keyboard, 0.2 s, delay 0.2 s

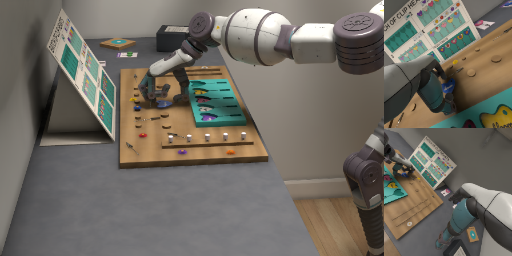R -13 413 2168, 0 100 0, -88 0 -47, 119, tips 21 -14 152, 30 130 154, 6 130 155. L -81 666 1728, -3 100 0, 100 3 10, 29, tips 24 -24 134, 25 -92 135, 8 -55 92. Camera 696, 0 40 92, 100 0 0

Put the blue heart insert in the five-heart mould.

L> a2 f2
